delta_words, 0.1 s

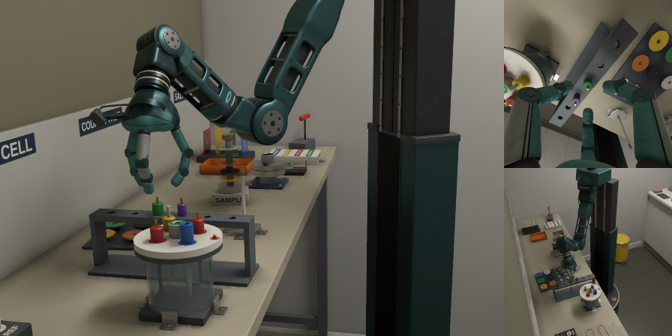R -180 252 1010, -1 100 0, 16 0 99, 54, tips 0 -35 152, 31 18 152, -31 18 152. Base. Camera 423, -1 23 97, 100 3 0

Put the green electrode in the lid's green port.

R down 5 tipaway 0 close 3t500502500i498498500m502498500 B500500500
